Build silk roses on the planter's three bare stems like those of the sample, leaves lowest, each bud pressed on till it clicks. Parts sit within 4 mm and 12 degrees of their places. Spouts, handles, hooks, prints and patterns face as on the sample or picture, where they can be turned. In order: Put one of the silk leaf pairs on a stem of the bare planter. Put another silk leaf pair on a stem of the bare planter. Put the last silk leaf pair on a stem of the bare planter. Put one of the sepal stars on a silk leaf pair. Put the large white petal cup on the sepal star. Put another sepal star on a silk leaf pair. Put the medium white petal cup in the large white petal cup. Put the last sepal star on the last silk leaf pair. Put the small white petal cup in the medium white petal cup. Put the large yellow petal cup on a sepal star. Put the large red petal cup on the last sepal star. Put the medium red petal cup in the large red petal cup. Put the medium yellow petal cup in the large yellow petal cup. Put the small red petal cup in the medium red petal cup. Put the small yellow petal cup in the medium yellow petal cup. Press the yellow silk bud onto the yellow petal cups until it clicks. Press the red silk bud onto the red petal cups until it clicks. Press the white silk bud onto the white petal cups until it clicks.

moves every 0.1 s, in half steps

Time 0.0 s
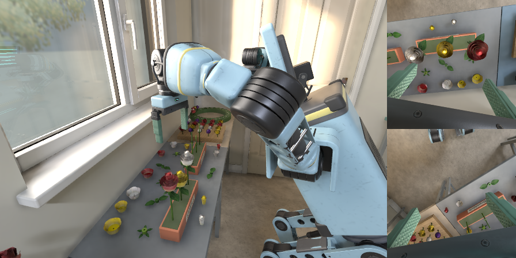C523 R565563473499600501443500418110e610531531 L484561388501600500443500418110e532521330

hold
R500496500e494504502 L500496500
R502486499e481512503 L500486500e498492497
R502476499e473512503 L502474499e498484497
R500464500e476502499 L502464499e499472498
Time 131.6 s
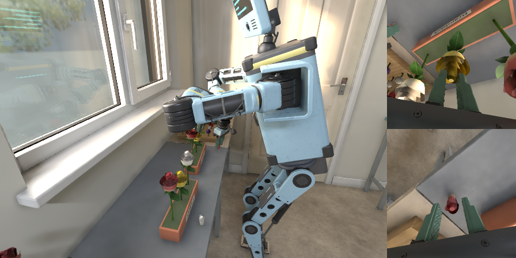C523 R536638514487598511437500422035e533545573 L501602483480593530417500445017e489546394

hold
hold
hold
L500510500
L500500500
R497500499 L500498500
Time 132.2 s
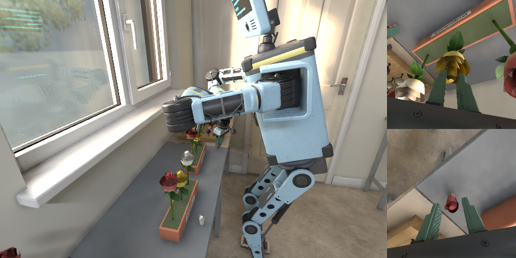C523 R536638515487598511437500422035e533545574 L501602483481594529417500445017e488546394

hold
hold
hold
R500502500500498500477 L500496500500500500515
hold
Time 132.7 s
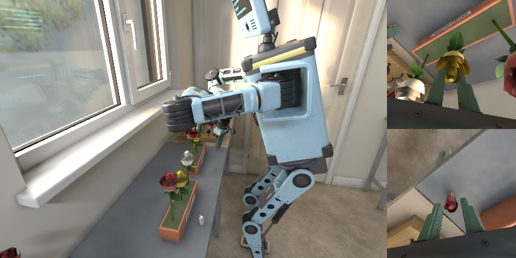C523 R536638514486598511438500422024e533545574 L501602483481594529417500445027e489546394

hold
hold
R500498500 L499500498
R499488498 L499484498
R496472493500498500490 L494464494499498498500
R487454480500490500500 L482446478495494496500
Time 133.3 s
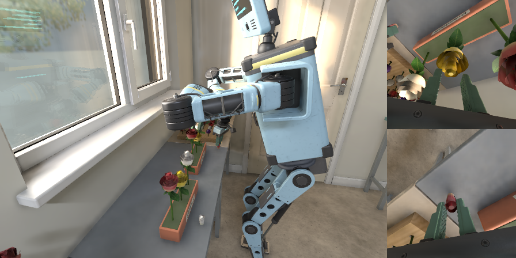C523 R535635514486598511438500421018e533542574 L500598482481594528417500444032e488544393

R477442463500484500500 L471438457490486492500
R468434449499478498500 L466440431487480491500e508450452
R465426444499472498500 L466446413486476490500e516454436
R464422442500470500500 L470460400488472489500e526470425
R463422441500468500500 L475472393489470490500e535482417
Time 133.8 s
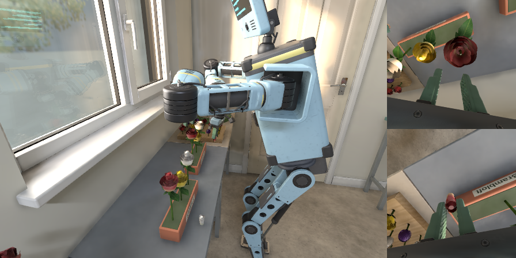C523 R527616501484598508457500410018e528528565 L492582463485598515429500429032e492532378

R462424439500466500500 L480486390491470489500e543492414
R460424440500466500500 L480490390492470491503e549496413
R458426444499466498500 L485496389491472489500e553496419
R456426445497466499500 L491502388493474488500
R453426444498468501500 L496508392495472492500
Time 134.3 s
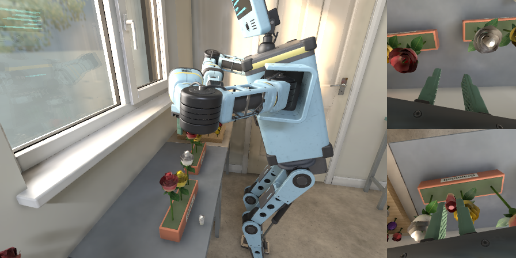C523 R516595486483599502488500401018e527514556 L488580433492600505451501413035e506531355

R452430443500468500500 L504518394497470495500
R452432443500470500500 L512524398497474495500
R457436447500474500500 L519534406496478493500
R466450457500482500500 L524542414496476490500
R475468468498488501500 L528550416497470488500
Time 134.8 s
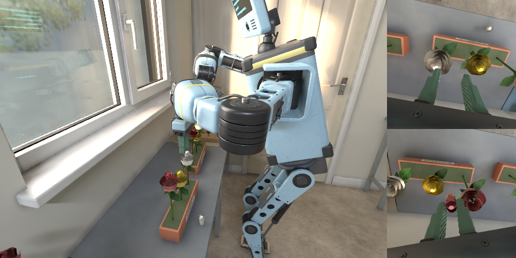C523 R504577471484599498513500401018e526509547 L491588406498600501474501404035e527534337

R488486484 L533558420497468488500
R495496496501498502500 L535566424497470492500
L536576433498472501500
R500500500500500500500 L535584440498472508500
L530588450499474517500e559498482
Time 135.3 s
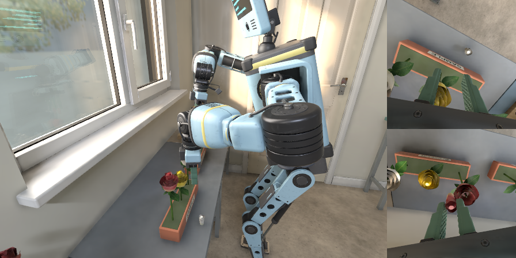C523 R502576469483598497516500401018e525509545 L501607387502600500502500400035e546535328

Re502494499 L524592459499474522500e549500488
L518590465498474523500e527502495
L512580471497476518500
L506558480499482513500
L501536487498490508500
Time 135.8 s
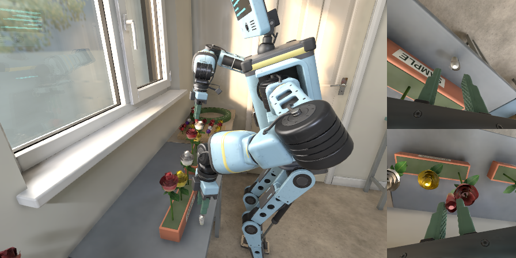C523 R502576469483598497516500401018e526508545 L505629378485599496525500403035e552535327

L500518493
hold
hold
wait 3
R502502499
hold
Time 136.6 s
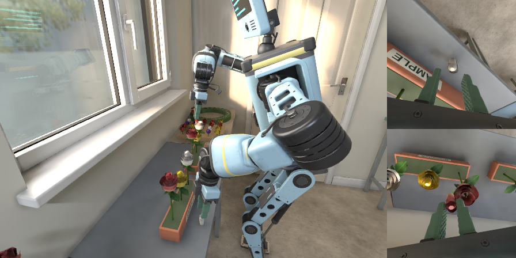C523 R502576469483598497516500401018e526508545 L505631377483599495526500403035e552535327

hold
hold
R486508481 L500510500500506500500
R472518463 L500520500500514500500
R472522463 L499524498500518500500
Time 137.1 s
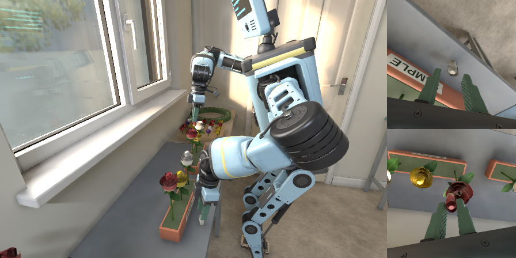C523 R499578464483599497516500401018e524510540 L505634377483599497519500402035e551536327

R477520472 L499522498500518500500
R487516482 L502520499500512500500
R494514490 L501516502
R497516495 L501510502
R499520498 L500506500
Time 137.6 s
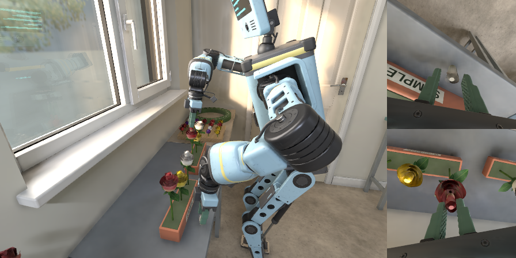C523 R496583460483598497516500401018e523514535 L505638377483598498512500401035e549537328

R500520500
R500518500
R500516500
R500516500
R500520500
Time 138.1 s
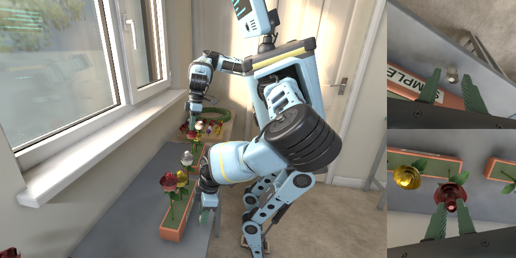C523 R496586460482598497516500401018e522516535 L505638377483598498513500401035e548537328

R498526501
hold
R500526500
hold
L497500499
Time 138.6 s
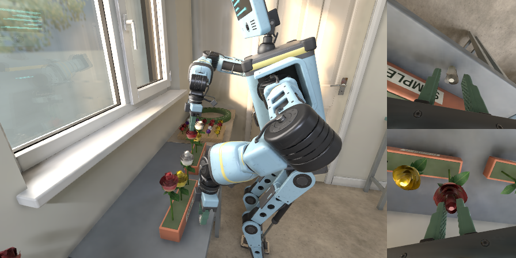C523 R496587460482598497516500401018e522516535 L505638377483598498512500401035e548537328

hold
hold
L497500499
L496500500
hold
